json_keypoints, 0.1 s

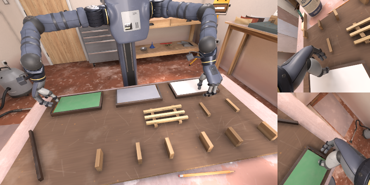R 396 -560 52, 10 42 -90, -21 -88 -43, 31, tips 15 24 124, 24 70 125, 6 70 125, -10 40 66, -21 39 60. L 660 179 63, -21 -1 -98, -98 -3 21, 31, tips 15 -24 124, 24 -70 126, 6 -70 125, -10 -40 66, -22 -39 60. Base. Camera 1025 -285 482, -74 24 -63, 36 93 -6
{"right": {"points": [383.5, -611.1, 160.4, 401.1, -538.1, 63.3, 390.6, -582.6, 41.3], "thumb": [15.3, 24.1, 124.5], "index": [23.9, 70.0, 125.4], "middle": [5.9, 69.5, 125.0], "ring": [-9.9, 40.0, 66.3], "little": [-21.0, 39.3, 59.6]}, "left": {"points": [684.7, 180.4, 180.8, 635.2, 178.4, 68.6, 684.9, 179.9, 58.1], "thumb": [15.2, -23.8, 124.5], "index": [24.0, -69.7, 125.6], "middle": [6.3, -69.6, 125.3], "ring": [-9.6, -40.4, 65.8], "little": [-21.5, -38.8, 60.0]}, "base": [0.0, 0.0, 0.000]}

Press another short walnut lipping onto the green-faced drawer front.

{"right": {"points": [385.5, -608.3, 148.4, 402.4, -536.0, 50.8, 391.8, -580.3, 29.3], "thumb": [15.4, 23.9, 124.5], "index": [23.8, 70.1, 125.3], "middle": [5.9, 69.2, 125.0], "ring": [-9.9, 40.0, 66.4], "little": [-21.6, 39.4, 59.7]}, "left": {"points": [684.9, 180.4, 180.6, 635.5, 178.4, 68.4, 685.0, 179.9, 58.0], "thumb": [15.5, -24.5, 124.7], "index": [23.9, -69.8, 125.6], "middle": [5.5, -69.2, 125.3], "ring": [-9.6, -40.3, 65.8], "little": [-21.4, -38.6, 59.4]}}
